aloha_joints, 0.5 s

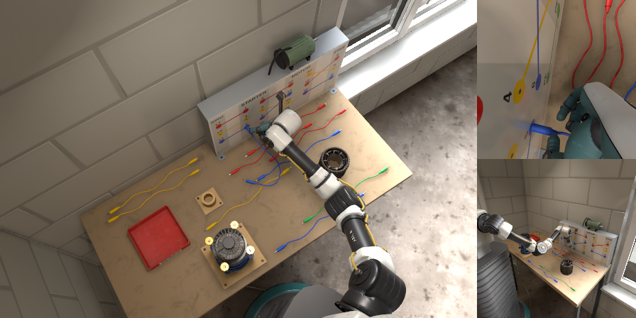R joints 27 40 75 41 -80 132, 563 -519 110, 77 37 -51, -31 -49 -82, 11, tips 17 29 107, 17 66 108, 6 44 75, -10 41 66, -21 39 60. Torso joints 422. Base. Camera 199 32 1418, 25 -30 -92, -84 -54 -5
[0.476, 0.699, 1.309, 0.713, -1.392, 2.309, 0.11, 0.017, 0.029, 0.107, 0.017, 0.066, 0.108, 0.006, 0.044, 0.075, -0.010, 0.041, 0.066, -0.021, 0.039, 0.060, 0.422, 0.000, 0.000, 0.000]

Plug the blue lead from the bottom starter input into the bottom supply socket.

[0.140, 0.945, 1.759, 0.859, -1.396, 2.469, 0.12, 0.017, 0.028, 0.107, 0.017, 0.066, 0.108, 0.006, 0.044, 0.074, -0.010, 0.041, 0.066, -0.021, 0.040, 0.059, 0.422, 0.000, 0.000, 0.000]
